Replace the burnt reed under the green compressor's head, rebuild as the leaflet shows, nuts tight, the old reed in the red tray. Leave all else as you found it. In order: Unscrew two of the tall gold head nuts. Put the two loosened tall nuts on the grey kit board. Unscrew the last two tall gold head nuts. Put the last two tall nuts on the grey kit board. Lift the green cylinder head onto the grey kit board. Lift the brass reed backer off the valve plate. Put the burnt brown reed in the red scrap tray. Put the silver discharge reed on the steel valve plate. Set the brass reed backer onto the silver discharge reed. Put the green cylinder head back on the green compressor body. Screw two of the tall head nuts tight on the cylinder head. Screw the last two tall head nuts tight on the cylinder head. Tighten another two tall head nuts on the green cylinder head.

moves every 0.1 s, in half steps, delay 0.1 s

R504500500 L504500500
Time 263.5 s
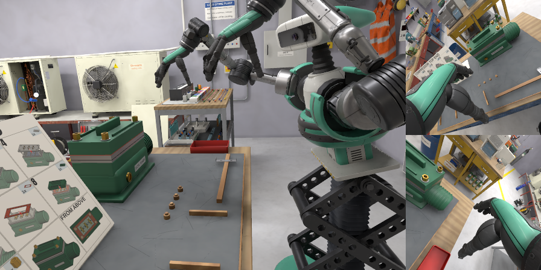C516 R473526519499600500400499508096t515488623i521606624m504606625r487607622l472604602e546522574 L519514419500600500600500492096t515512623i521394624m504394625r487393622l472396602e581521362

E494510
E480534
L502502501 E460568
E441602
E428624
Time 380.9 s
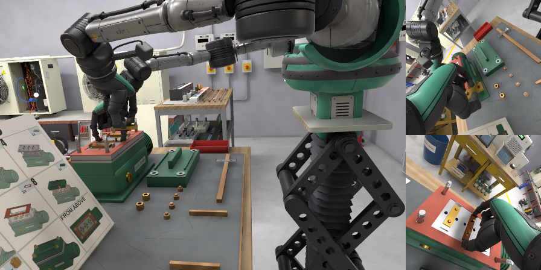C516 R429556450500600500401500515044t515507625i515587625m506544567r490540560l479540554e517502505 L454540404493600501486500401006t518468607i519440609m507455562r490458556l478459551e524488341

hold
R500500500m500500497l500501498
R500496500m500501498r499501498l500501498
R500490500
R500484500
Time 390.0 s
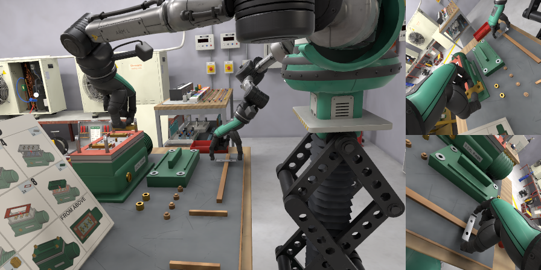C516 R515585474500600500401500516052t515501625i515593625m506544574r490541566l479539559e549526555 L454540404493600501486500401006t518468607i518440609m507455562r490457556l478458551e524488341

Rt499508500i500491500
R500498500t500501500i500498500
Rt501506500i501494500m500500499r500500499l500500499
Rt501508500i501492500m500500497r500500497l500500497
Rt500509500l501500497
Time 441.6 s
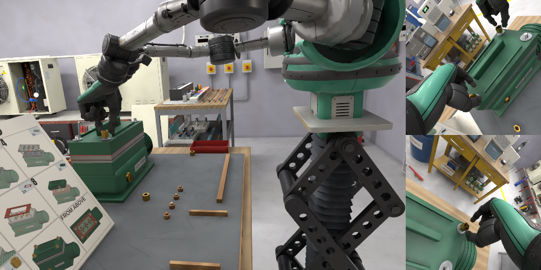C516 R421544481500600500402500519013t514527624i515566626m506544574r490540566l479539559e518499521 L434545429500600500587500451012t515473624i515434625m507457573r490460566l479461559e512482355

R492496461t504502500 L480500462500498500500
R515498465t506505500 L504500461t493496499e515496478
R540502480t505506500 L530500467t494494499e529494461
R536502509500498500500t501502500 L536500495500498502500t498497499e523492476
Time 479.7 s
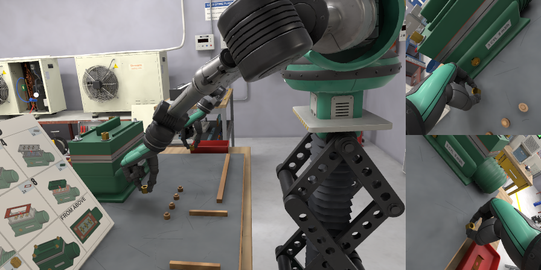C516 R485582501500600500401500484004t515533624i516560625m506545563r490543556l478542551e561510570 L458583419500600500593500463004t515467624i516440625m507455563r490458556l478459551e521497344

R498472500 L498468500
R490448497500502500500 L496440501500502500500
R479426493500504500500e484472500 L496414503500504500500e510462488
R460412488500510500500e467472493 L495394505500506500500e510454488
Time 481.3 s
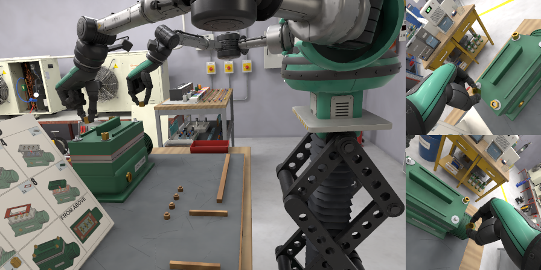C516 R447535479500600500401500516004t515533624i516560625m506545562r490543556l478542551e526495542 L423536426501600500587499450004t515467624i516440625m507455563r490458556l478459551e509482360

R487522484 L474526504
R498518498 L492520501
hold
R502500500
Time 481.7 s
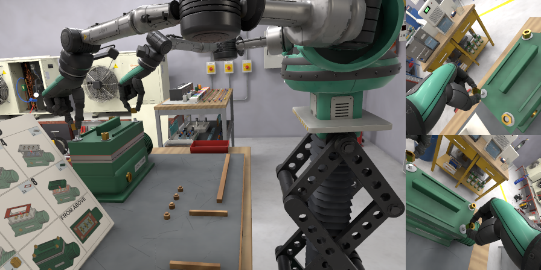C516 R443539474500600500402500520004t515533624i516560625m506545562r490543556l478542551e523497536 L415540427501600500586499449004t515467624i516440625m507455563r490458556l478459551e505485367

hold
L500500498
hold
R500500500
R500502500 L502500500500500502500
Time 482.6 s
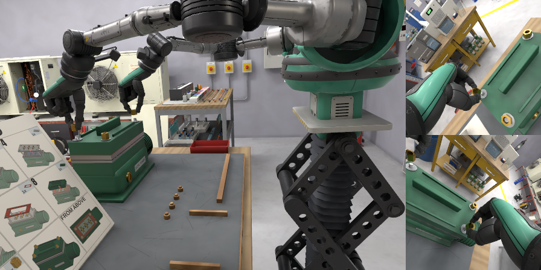C516 R443540474500600500402500520004t515533624i516560625m506545562r490543556l478542551e523498535 L415540427498600501586502449004t515467624i516440625m507455563r490458556l478459551e506485366

R500514502 L500510502
R502512502t502512496 L500514500
R502508500 L502512500
L502512500
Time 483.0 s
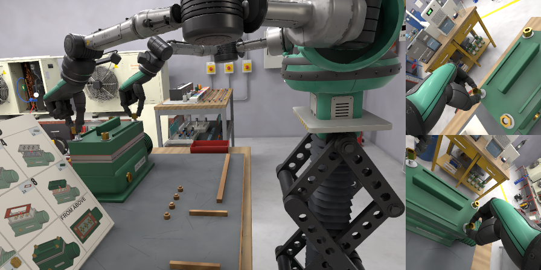C516 R443543474500600500402500520004t515533624i516560625m506545562r490543556l478542551e523499536 L415542427498600501586503449004t515467624i516440625m507455563r490458556l478459551e506486366

L500510500
L500508500
L500504500
hold
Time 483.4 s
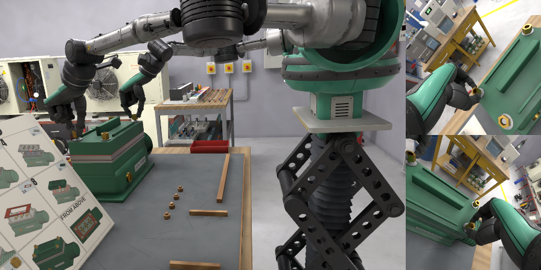C516 R443544474500600500402500520004t515534624i516560625m506545562r490543556l478542551e523499536 L415545427498600501586503449004t515467624i516440625m507455563r490458556l478459551e506487366

hold
Rt501506499i501493498 Lt501493498i501506498
Rt500499500i500499500 Lt500501500i500501500
Ri500501500 Li500499500
Rt500498500i500501500 Lt500502500i500498500
Rt500498500i500502500 Lt500502500i500498500
R500498500t500497500i500502500 Lt500502500i500497500
Rt500498500 L502500500
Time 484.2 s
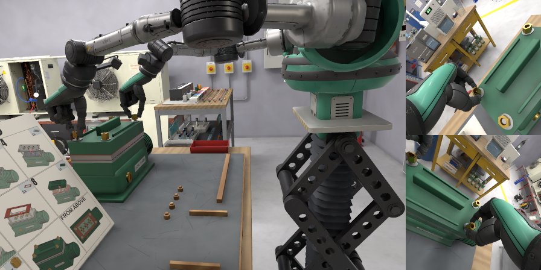C516 R443544474500600500402500520008t515531624i515564626m506545562r490543556l478542551e523499535 L415545427498600501586503449009t515470624i516438625m507455563r490458556l478459551e506487366

Ri500502500m500500501r500499501l500500501 Lt500501500i500497500m500499503r500501504l500500503
Rt500499500m500499505r500498504l500500503 Lt500501500m500500506l500501503
Rt500498501m500499504l500499503 Lt500502500r500501507l501502506
Rm500499507r500499507l501498505
Rr500499505l500499503 Lm499500502r500500504l500500503
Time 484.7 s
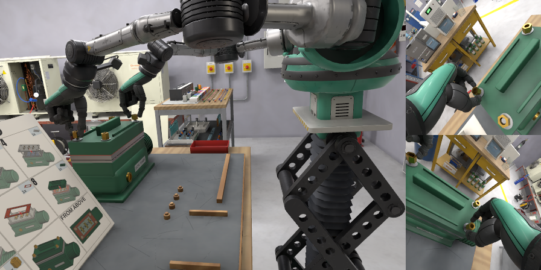C516 R443543474500600500402500520011t515529624i515566626m506544566r490541559l478541553e523499535 L415545427498600501586503449012t515472624i516434625m507455568r490459561l478460555e506487366

R506500499m500500503r500500504 L504498497500500498500m499500502r500500502l500500502
R514500498502500498500m500500502r500500502l500500502 L511498494497500496500r500500502l500500502
R521500505m500500502r500500502 L520498499497498496500m500500502
R521498517 L526498510i499500500m500500502
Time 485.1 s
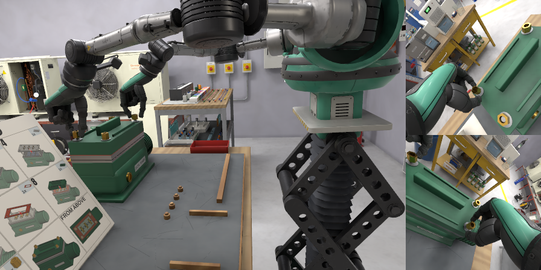C516 R444544474500600500402500520013t515528625i515567626m507543570r490541564l478540557e523499536 L416545427499600500586501449013t515473624i516434625m506456570r490460565l478461559e506487365

R504500526i500497499m500500502l501500501 L511498523m500500502
R473500522498498500500i500495499m500500502 L480498531i500505499m500500502
R458498506 L463498522
R473500484500498500500i500499500l500499501 L469500494500498500500i500501500
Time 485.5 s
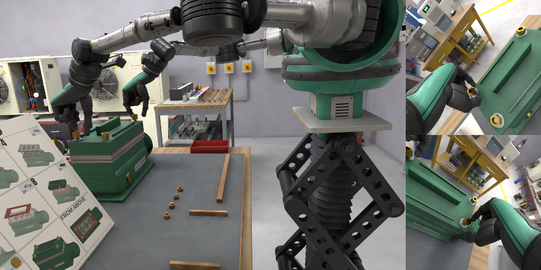C516 R444543478500600500402500519013t515527625i515567625m507543573r490540566l479540558e524500538 L417545430500600500587500450014t515473624i515433625m506456572r490460566l478461559e505487367

R489500465e488492473 L478502471m500501501
R490498459 L478500463t498498500
R502498461500498502500t505503499 L490500459500498500500t494497500
R528500474500498500500 L518502459t492493500e518490457
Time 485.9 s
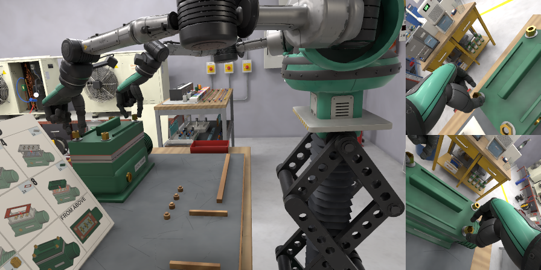C516 R440543474501600500402501518017t511523625i515566625m507543574r490540566l479539559e522499533 L412545429500600500587500451018t521478625i515434625m506457574r490460566l478461559e504488371

R540502496 L535502479500498500500t496494499e523482450
R527500520500498500500 L532500509t500499500
R513498534t500499500 L523496531500498500500
R510498539t499499501 L521498535
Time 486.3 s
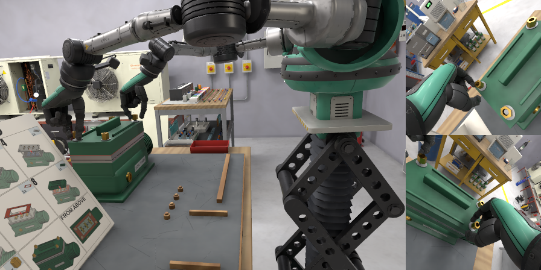C516 R445544471500600500401500517012t516528624i515566626m507543574r490540566l479539559e523499535 L416545423500600500588500452011t513471624i515434626m506457574r490460566l478461559e507486364

R498500539500500498500i499497499 L510500539t501501500
R472500528t499500500 L481500537500500500500i501506499
R460500506500498500500i500496499 L464498519i501504499
R475500481i500499500 L470500490500498500500i500501500
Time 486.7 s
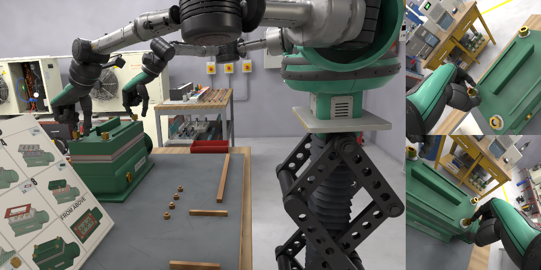C516 R443544478501600500401501516013t515527625i515567625m507543574r490540566l479539559e525500539 L417545431500600500588500453013t515472624i515433626m506457574r490460566l478461559e505486368

R490500463 L479502469
R492498459e485492470 L478500463
R503498463500498502500t505502500 L492500459500498502500t494498500
R529500476t506505500 L520502457t490495499
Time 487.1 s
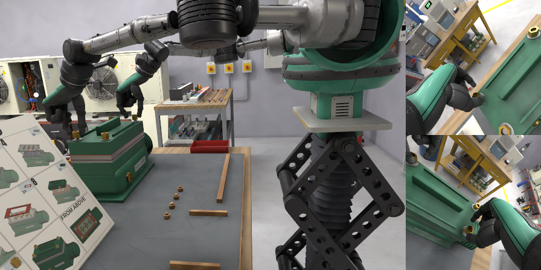C516 R440544473501600500401501515016t511524624i515566625m507543574r490540566l479539559e522499533 L412545429500600500589500453017t522477625i515434626m506457574r490460566l478461559e504488371

R540502494500498500500t503503500 L535502477500498500500t493493499e521484452
R527500518t500501500 L530500510t499498500
R511496537 L521496533t502500500
R510500541500498498500 L522500539498498500500
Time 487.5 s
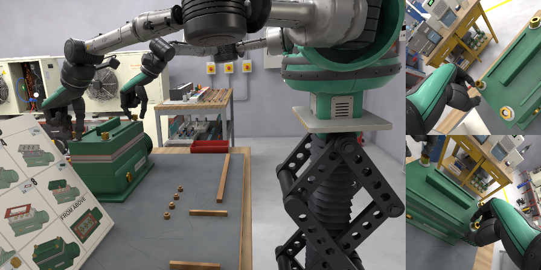C516 R445544471500600500401500514012t516528624i515566625m507543574r490540566l479539559e523499536 L416545423500600500589500455011t512471624i515434626m506457574r490460566l478461559e507486364

R496502539 L509500537
R470502527i499494499 L479500535i501506499
R460498506i500496499 L464498517
R477500479500498500500i500499500 L472500490502498500500i500501500
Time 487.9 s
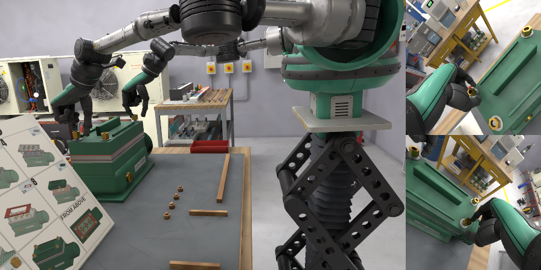C516 R443544478501600500401501513012t515528624i515567626m507543574r490540566l479539559e525499539 L416545431500600500590500456013t515472624i515433626m506457574r490460566l478461559e505486368

R490500463 L481500466
R492500459t501500500i500501500 L480500460500498500500
R505498463500498502500t505503500 L492500459t494499500
R533500475e504496512 L520502461t491495499e518488459
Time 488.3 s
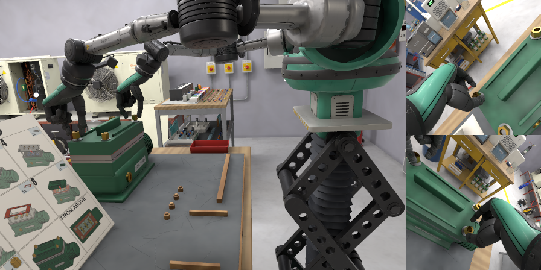C516 R440544473501600500401501512017t511523625i515566625m507543574r490540566l479539559e522499533 L412545428500600500590500457017t522477625i515434626m506457574r490460566l478461559e504487371

R542502496500498500500 L536502481500498500500t495495499
R525500521t500501500 L530500512t500499500
R509496535 L521496533
R508498541 L520498538500498500500
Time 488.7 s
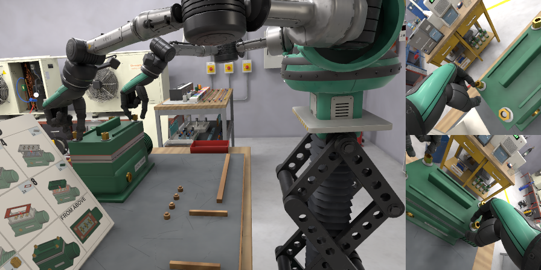C516 R445544471500600500401500511012t516528625i515566625m507543574r490540566l479539559e523499537 L416545424500600500591500458012t513472624i515434626m506457574r490460566l478461559e507485364

R496502539500500500500i499497500 L507500537t501500500
R470502527i499494499 L479498535i501506499
R460498504500498500500i500495500 L464496517i501504499
R475498479i500499500 L472500488500498500500i500501500
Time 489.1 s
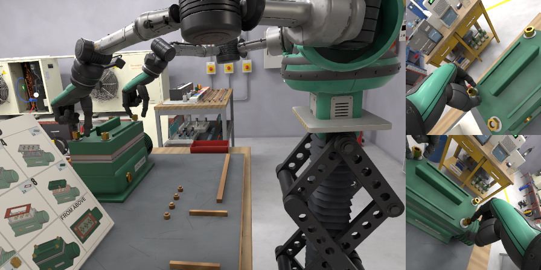C516 R444544477500600500401500510013t515528625i515568626m507543574r490540566l479539559e525500540 L417546430500600500591500459013t515473625i515433626m506457574r490460566l478461559e505485368

R492500463500498500500 L481502466
R494500456t501500500 L480500460i500499500
R507500463500498500500t505502500 L494502460t494498499
R533500475500498500500t506505499e503496510 L523502462500498502500t492494499e518488457
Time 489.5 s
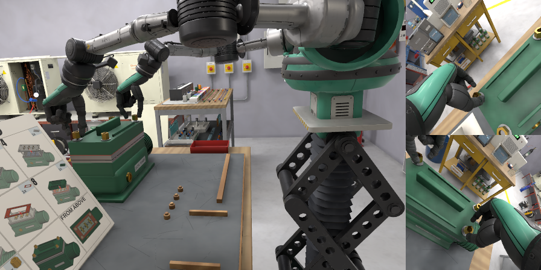C516 R440544473501600500400501509016t511523625i515566626m507543574r490540566l479539559e523500534 L412545428500600500591500459017t521478626i515434626m506457574r490460566l478461559e504487371

R540502498 L536502483500498500500t495495499
R523500521t500501500 L530498512t499499500
R509498537500498500500 L519498534t501500500
R508498541 L520498538500498500500
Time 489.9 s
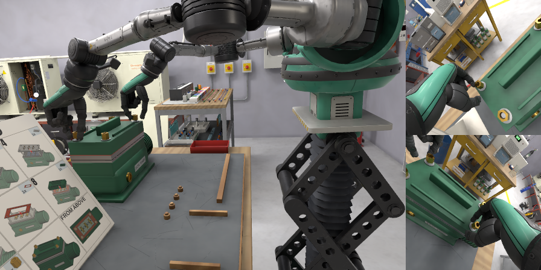C516 R445544471500600500400500508012t516528624i515566626m507543574r490540566l479539559e524499537 L417546424500600500592500461012t513472624i515433626m506457574r490460566l478461559e507485364

R494500539 L505500538i500504499
R469500525i500494499 L477498534i501506499
R460498500500498500500 L462498516i500504499
R476500477i500499500 L472500488500498500500i500501500
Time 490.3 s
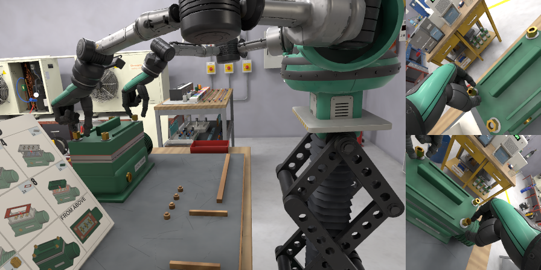C516 R443544478501600500400501507013t515528625i515567626m507543574r490540566l479539559e525500540 L416545431500600500592500461012t514472624i515433625m506457574r490460566l478461559e505485369

R492500463500498500500 L483502466
R496500458 L482500460
R507500465e491494483 L494500458500498502500
R533500477500498502500t506505499 L522502460t492495499e521486452
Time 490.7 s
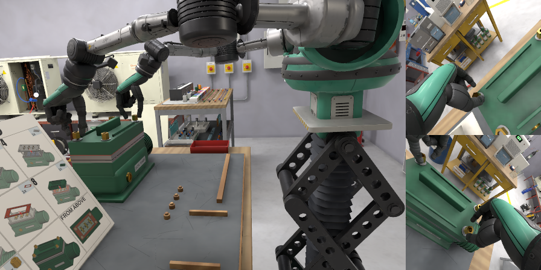C516 R440544473501600500400501506017t511523625i515566626m507543574r490540566l479539559e523500535 L412545428500600500592500462017t521477625i515434625m506457574r490460566l478461559e504487371

R543500492t503503499 L537502474500498500500t495494499
R530500500t500501500 L529500490t499499500
Rt499499500 Lt501500500
hold
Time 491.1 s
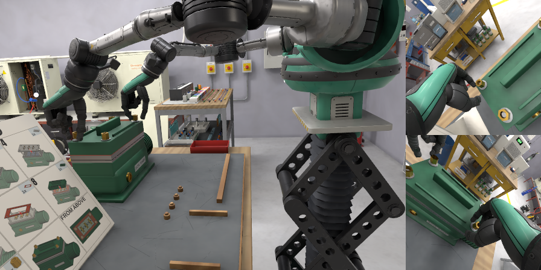C516 R446544470500600500400500505012t516528624i515566626m507543574r490540566l479539559e524500537 L417546422500600500593500464012t513472624i515434625m506457574r490460566l478461559e507485363

hold
R500500498
hold
L500500498
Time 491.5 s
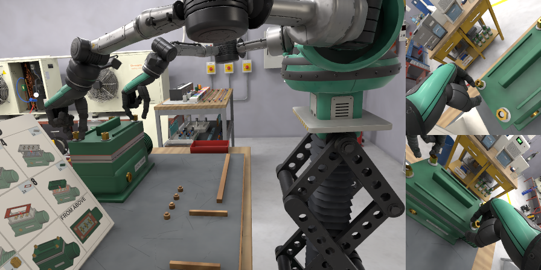C516 R446544470500600500400500505013t516527624i515566626m507543574r490540566l479539559e524500537 L417546422500600500593500464012t515472624i515434625m506457574r490460566l478461559e507485363

hold
hold
hold
hold
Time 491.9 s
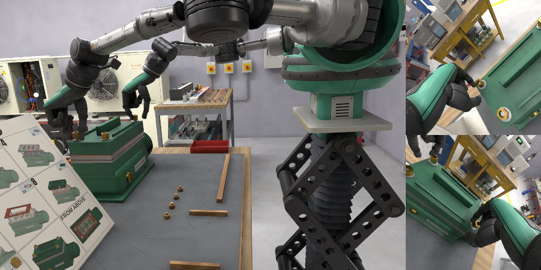C516 R446544470500600500400500505013t516527624i515566626m507543574r490540566l479539559e524500537 L417546422500600500593500463012t515472624i515434625m506457574r490460566l478461559e507485363

R496500515 L502498514
R494500529 L504498530
R500500538500498500500 L511498537
R502500544i499500499 L516500538500498500500
R483502535 L494500539
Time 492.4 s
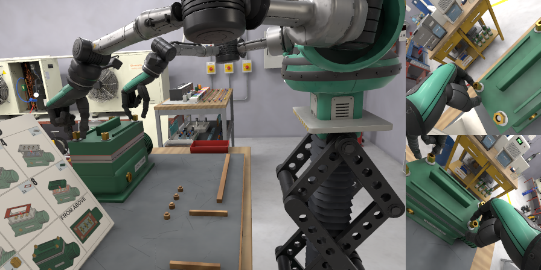C516 R445544473500600500400500503014t516527624i516569626m507543574r490540566l479539559e525500540 L417546425500600500593500464014t515472624i514431626m506457574r490460566l478461559e506485365

R462500516i499495498 L468498531i501505499
R466498489500498500500i500498500 L464498501
R487500468 L478500473502498500500
R498500458500498500500e488494475 L484502460
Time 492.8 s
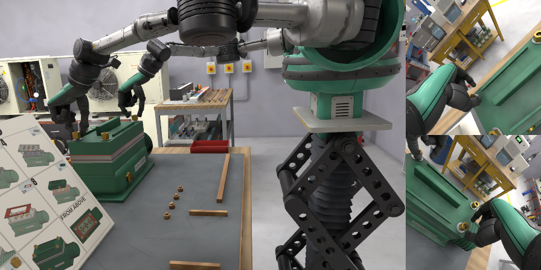C516 R440544478500600500400500503013t516527624i515566625m507543574r490540566l479539559e524500538 L413545432500600499593500464012t515473624i515434625m506457574r490460566l478461559e504486372

R500500458i500501500 L486502458
R520498471t505504500i500501500 L508502458498498502500t491497499
R541502488500498500500t503505500 L534502469t491493498
R534502513t501502500 L536500499500498500500t498497499e515484467
